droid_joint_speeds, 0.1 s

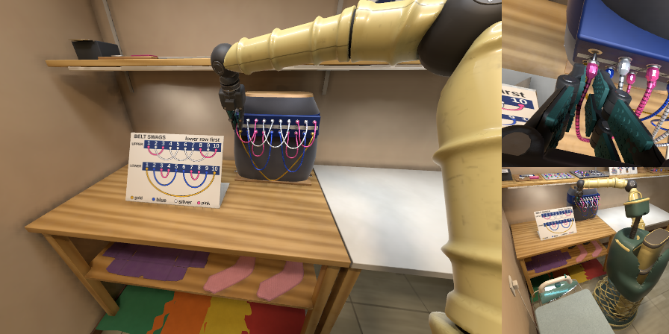R joints 143 20 53 86 -67 -74 72, 836 -72 1122, 45 -16 -88, -33 -94 1, 12. Torso joints 413. Head -9 28. Camera 140 -15 1289, 87 -14 -47, -16 -99 0

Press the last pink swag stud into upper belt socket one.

[-0.02, -0.02, 0.00, -0.04, 0.00, 0.00, -0.02, 1.00, 0.000, 0.00, 0.00]
